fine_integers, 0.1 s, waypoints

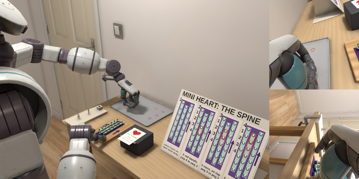R 463 191 29, 76 20 -62, -21 98 7, 43, tips 13 15 151, 21 103 153, 8 55 93. L 734 297 41, -9 -10 -99, -53 85 -4, 0, tips 22 -50 132, 28 -62 135, 9 -56 79. Camera 20 -893 832, 48 76 -44, 83 -55 -5
46285,19066,2908,-1952,22354,1891,4322,1278,1519,15137,2127,10307,15319,826,5455,9324,73388,29709,4084,8272,-29142,1119,0,2190,-4992,13246,2811,-6243,13520,874,-5572,7867

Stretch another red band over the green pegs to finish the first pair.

46364,19086,1327,-2145,22581,1670,2785,2384,1755,15214,2638,9810,15412,873,5452,9319,74799,30316,2488,8326,-29209,1050,77,2704,-6678,12356,3191,-4655,12379,871,-5552,7951
